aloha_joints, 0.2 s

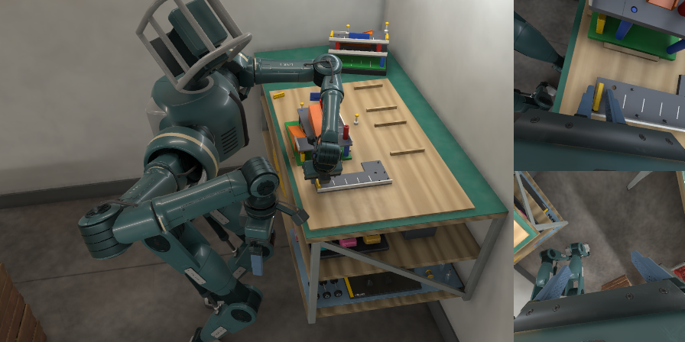R joints 27 108 -6 125 -64 98 -149, 287 -385 257, 0 0 -100, 0 -100 0, 110. L joints 90 15 -109 101 -86 98 16, 359 99 36, -16 44 -88, 94 35 1, 21. Torso joints 347. Base. Camera 446 -1041 1071, -18 73 -66, 98 21 -4
[1.576, 0.258, -1.904, 1.759, -1.499, 1.712, 0.282, 0.19, 0.465, 1.888, -0.103, 2.179, -1.117, 1.707, -2.593, 1.00, 0.347, 0.000, 0.000, 0.000]

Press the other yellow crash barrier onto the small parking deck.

[1.602, 0.266, -1.884, 1.775, -1.473, 1.733, 0.285, 0.19, 0.468, 1.888, -0.105, 2.180, -1.118, 1.706, -2.593, 1.00, 0.348, 0.000, 0.000, 0.000]
